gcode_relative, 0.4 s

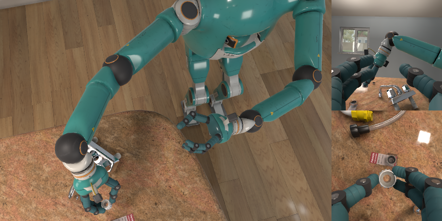R 624 -609 1037, 47 11 -88, 32 -95 6, 18, tips 0 -19 145, 12 16 146, -12 16 146. L 516 -352 1145, 8 -94 34, -100 -9 0, 37, tips 0 28 145, 12 -27 146, -12 -27 146. Camera 752 -471 1895, -39 10 -92, 24 97 1

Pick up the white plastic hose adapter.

T1 G91 G1 X-36.8 Y45.7 Z82.4 A20.4 B-0.8 C-1.3 S3.3
T2 G91 G1 X0.0 Y0.0 Z0.0 A0.0 B0.0 C0.0 S37.6
